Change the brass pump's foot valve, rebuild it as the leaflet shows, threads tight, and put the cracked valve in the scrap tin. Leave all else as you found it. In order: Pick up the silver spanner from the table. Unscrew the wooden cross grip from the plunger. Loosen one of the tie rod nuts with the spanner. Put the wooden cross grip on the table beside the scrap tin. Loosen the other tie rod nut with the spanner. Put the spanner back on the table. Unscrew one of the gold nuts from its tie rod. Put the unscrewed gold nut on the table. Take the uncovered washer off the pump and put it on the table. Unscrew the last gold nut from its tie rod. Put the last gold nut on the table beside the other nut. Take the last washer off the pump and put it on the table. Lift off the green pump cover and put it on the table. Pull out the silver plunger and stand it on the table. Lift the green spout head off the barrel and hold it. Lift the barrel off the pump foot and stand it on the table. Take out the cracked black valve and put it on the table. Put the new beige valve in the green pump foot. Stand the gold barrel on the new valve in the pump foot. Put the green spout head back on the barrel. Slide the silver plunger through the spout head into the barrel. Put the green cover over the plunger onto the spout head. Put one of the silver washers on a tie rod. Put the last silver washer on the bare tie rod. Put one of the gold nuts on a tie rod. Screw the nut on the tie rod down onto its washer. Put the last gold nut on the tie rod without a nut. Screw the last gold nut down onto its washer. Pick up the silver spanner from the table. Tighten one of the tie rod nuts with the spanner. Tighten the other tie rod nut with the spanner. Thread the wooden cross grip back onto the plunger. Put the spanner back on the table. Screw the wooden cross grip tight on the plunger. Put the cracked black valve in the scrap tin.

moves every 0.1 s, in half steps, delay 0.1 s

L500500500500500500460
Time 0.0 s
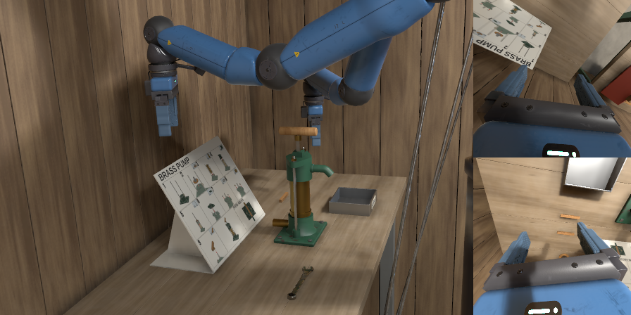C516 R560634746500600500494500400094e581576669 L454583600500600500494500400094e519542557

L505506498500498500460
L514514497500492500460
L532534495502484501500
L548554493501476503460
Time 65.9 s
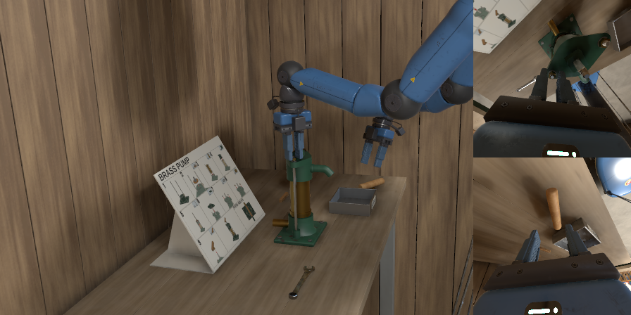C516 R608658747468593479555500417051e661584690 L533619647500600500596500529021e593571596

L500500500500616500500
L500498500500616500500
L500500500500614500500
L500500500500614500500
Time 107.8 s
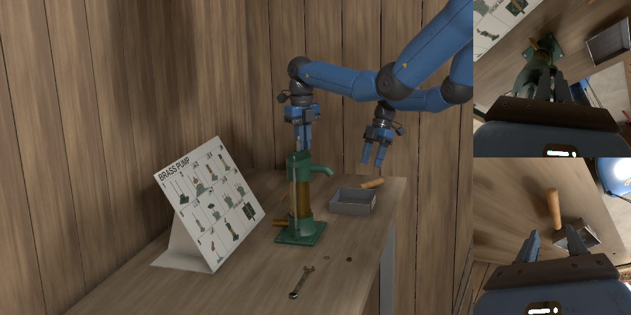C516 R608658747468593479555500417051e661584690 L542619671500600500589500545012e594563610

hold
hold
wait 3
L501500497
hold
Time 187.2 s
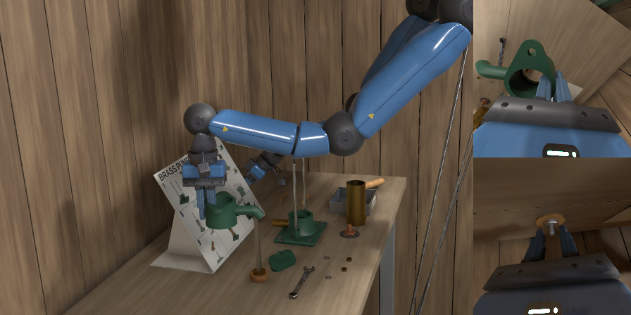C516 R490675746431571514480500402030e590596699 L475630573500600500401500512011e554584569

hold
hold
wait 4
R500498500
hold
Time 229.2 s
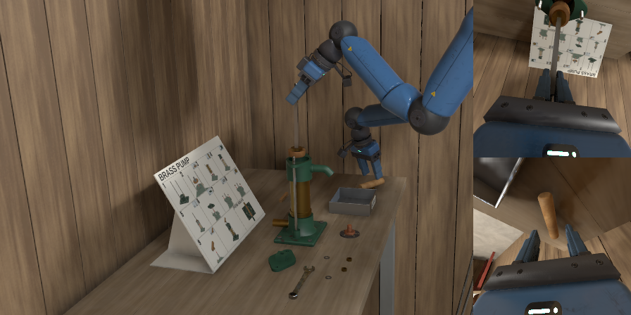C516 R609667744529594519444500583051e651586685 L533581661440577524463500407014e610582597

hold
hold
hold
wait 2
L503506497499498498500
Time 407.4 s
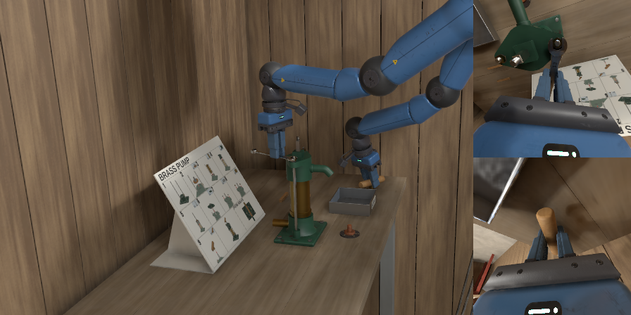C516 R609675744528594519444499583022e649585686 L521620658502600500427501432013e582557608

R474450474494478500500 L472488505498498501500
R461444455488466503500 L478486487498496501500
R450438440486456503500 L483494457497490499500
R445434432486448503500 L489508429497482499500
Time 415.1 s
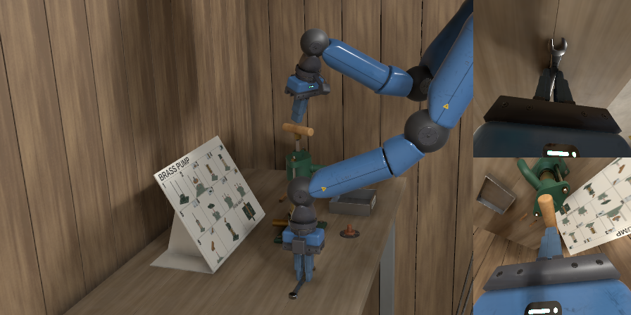C516 R536595660479594527421500439000e621573654 L532681588500600501592501461013e601585571

R521504515494462502500
R528506521493446505500
R530508522495444509500
R526510517497450508500
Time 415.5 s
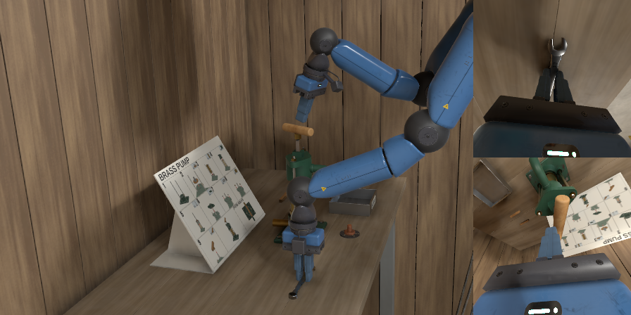C516 R541596663471594517441496420000e628578658 L532681588500600501592501461013e601585571

R517522510498466505500
R509534505500482504500
R503534503
R501526497
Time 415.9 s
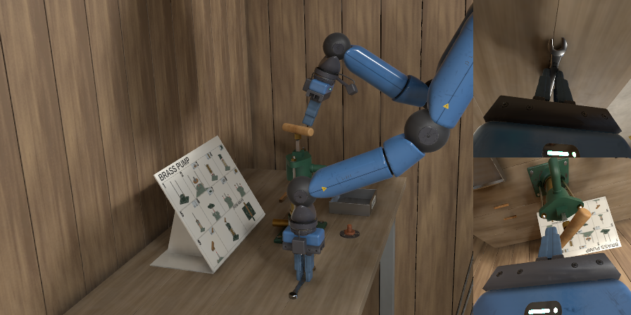C516 R545600666463593506464492407000e637584662 L532681588500600501592501461013e601585571

R507514486
R513504473
R510500460
R501500448
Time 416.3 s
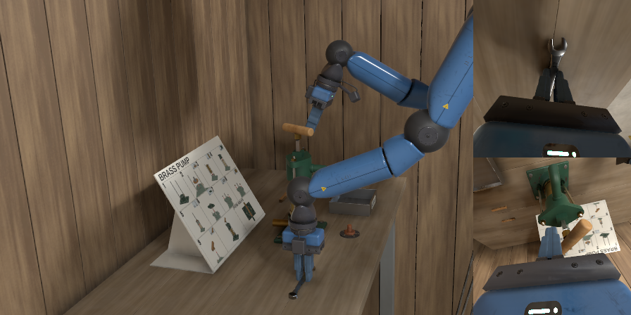C516 R546604663463593506465492407000e640585661 L532681588500600501592501461013e601585571

R478500440
R452500439
R429498464
R418498494
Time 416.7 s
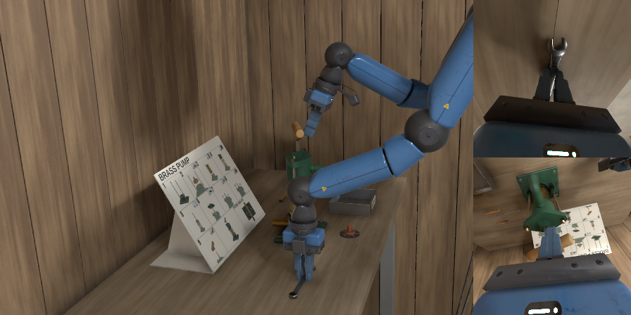C516 R543604652463593506465492407000e635583656 L532681588500600501592501461013e601585571

R427498533
R448498564
R483498582
R520498582
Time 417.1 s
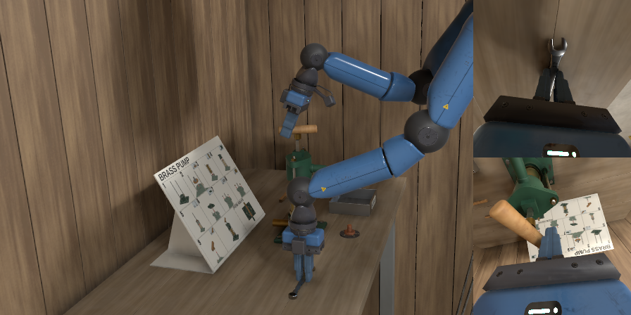C516 R526604656463593506465493407000e624575658 L531681588500600501592501461013e601585571

R557502563
R579504535
R582502495
R574500458
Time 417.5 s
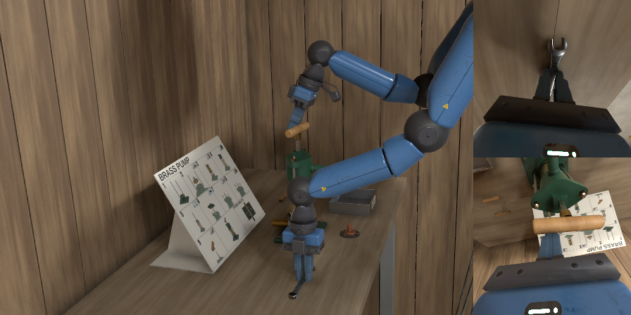C516 R536604669462593506465492407000e632581663 L532681588500600501592501461013e601585571

R545500428
R509500415
R469500422
R438500443
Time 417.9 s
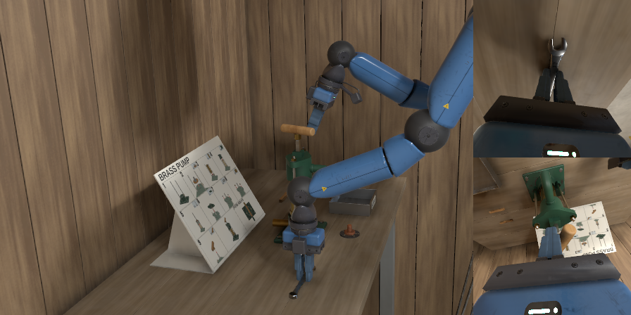C516 R546604656462592507465492407000e639585658 L532681588500600501592501461013e601585571

R422500482
R419500517
R438498555
R468498577
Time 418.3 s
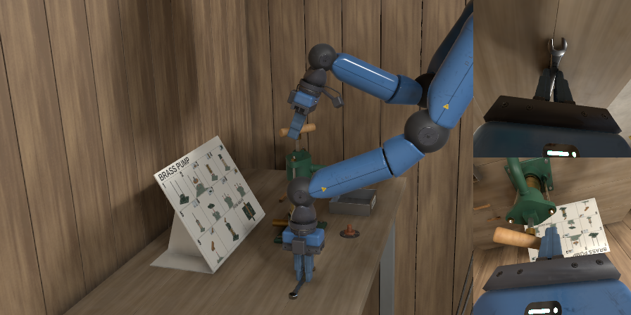C516 R530604651463593507465493407000e626577656 L532681588500600501592501461013e601585571

R507498583
R542500574
R570502545
R584500512
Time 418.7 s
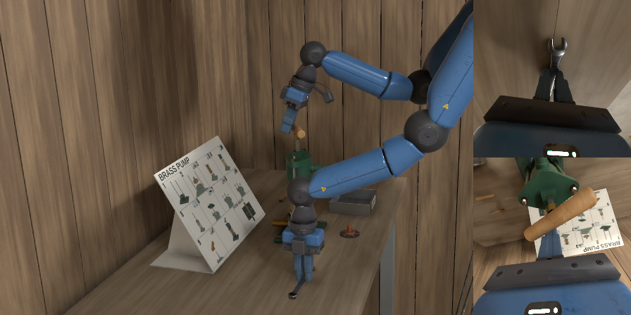C516 R530604667463593506465492407000e627577662 L531681588500600501592501461013e601585571

R577500471
R557500438
R521500418
R486500417
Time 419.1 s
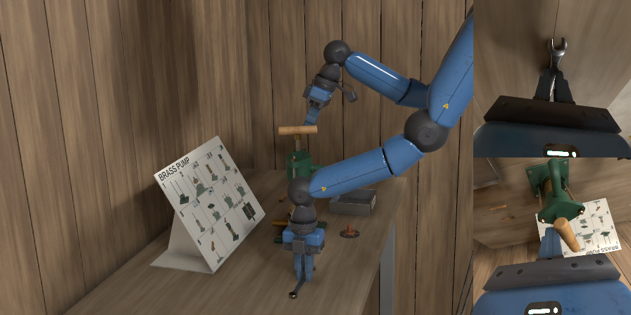C516 R545604663462592506465492407000e639585661 L532681588500600501592501461013e601585571

R448500435
R423500464
R418500505
R428498540
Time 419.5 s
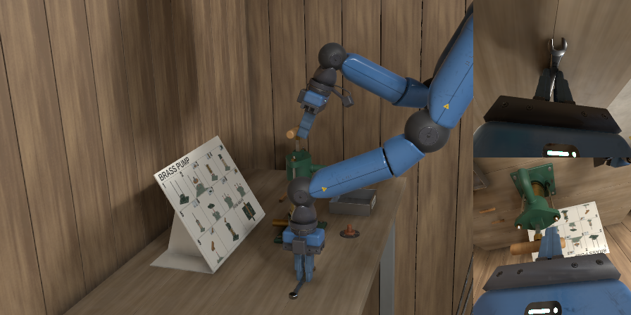C516 R536604649463593507465493407000e631580655 L532681588500600501592501461013e601585571

R456498569
R490498584
R531498578
R561500562
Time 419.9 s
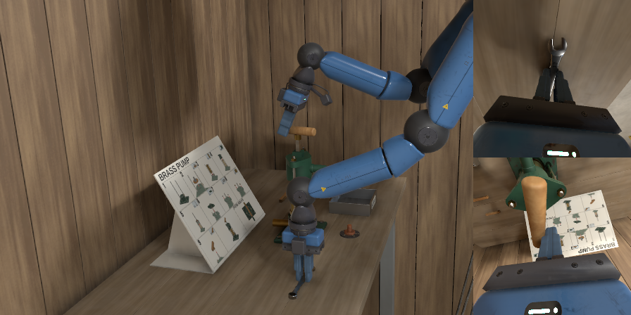C516 R526604661463593506465492407000e624575660 L531681588500600501592501461013e601585571

R579500525
R583500486
R566500450
R539500424
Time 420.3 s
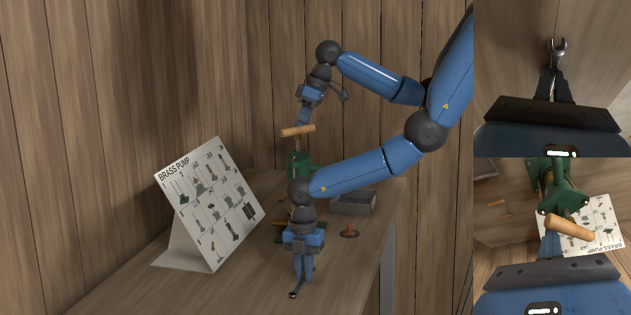C516 R541604668462592506465492407000e636583663 L532681588500600501592501461013e601585571

R499500416
R461500425
R431500452
R419500485
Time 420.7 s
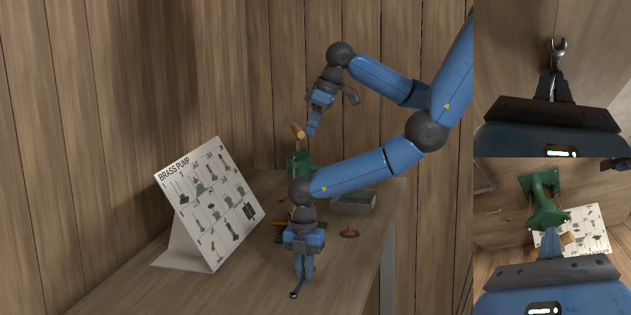C516 R542604652463593507465492407000e636583657 L532681588500600502592501461013e601585571

R425498528
R442498560
R478498580
R514498583
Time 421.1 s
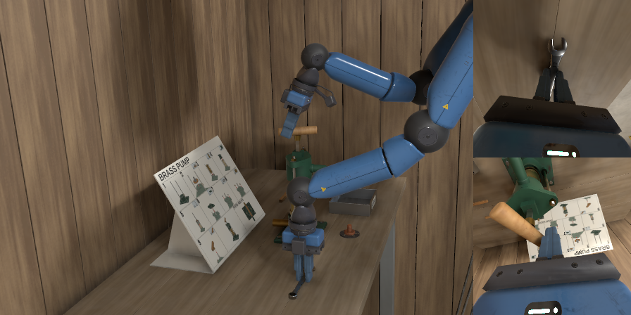C516 R526604655463593507465493407000e624575657 L531681588500600501592501461013e601585571

R550500566
R573500542
R572500512
R558500490
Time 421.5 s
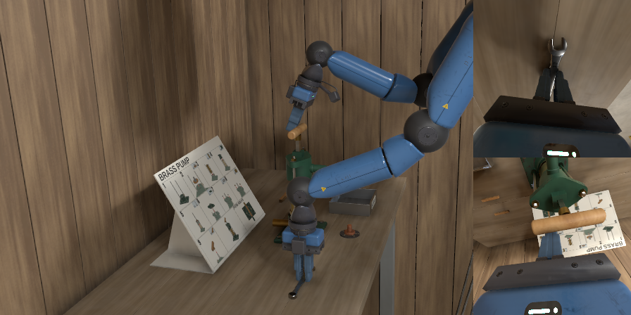C516 R535604669462592506465492407000e631580663 L532681588500600501592501461013e601585571

R533500487
hold
hold
hold
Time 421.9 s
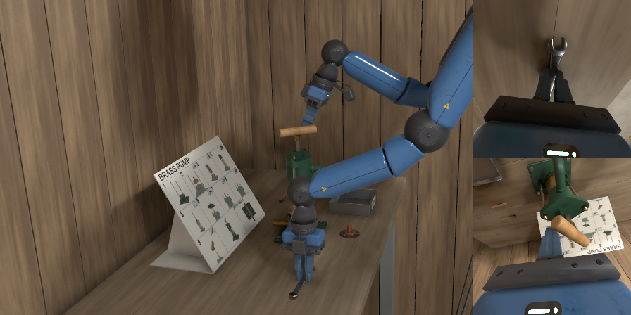C516 R543604668462592506465492407000e637584663 L532681588500600502592501461013e601585571

hold
hold
R503498497
R506500493
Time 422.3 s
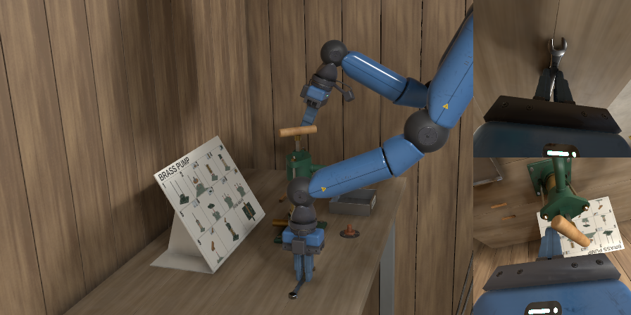C516 R543604668463593506465492407000e637584663 L532681588500600501592501461013e601585571

R508500493
R510500492
R510500492
R507500491
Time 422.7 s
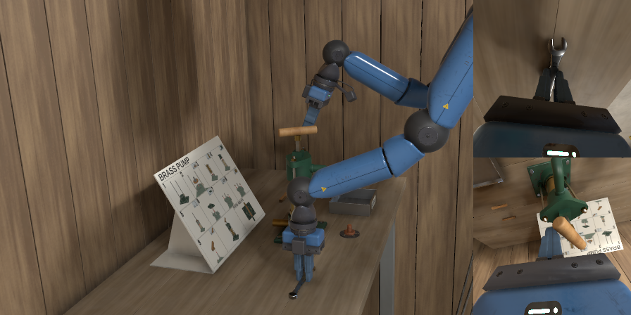C516 R544604667463593506465492407000e638584662 L532681588500600501592501461013e601585571

R506498489
R508498488
R508498488
R507500486
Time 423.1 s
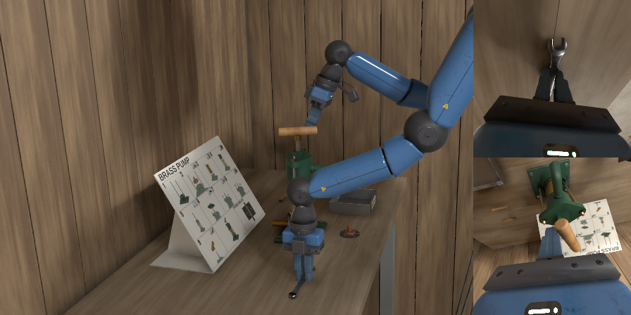C516 R545604665463593506465492407000e639585661 L531681588500600501592501461013e601585571

R507500486
R507500486
R505498485
R504498483
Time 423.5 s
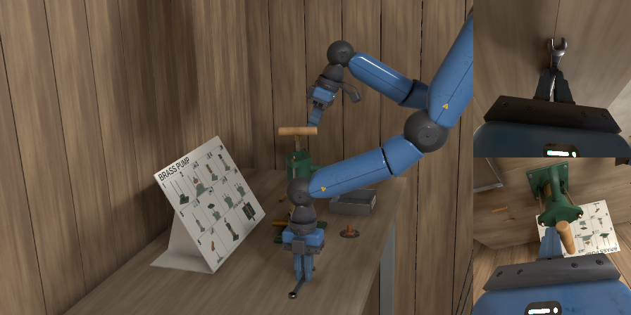C516 R546604663463592507465492407000e640585661 L531681588500600501592501461013e601585571

R504498483
R506498483
R506498483
R503498481
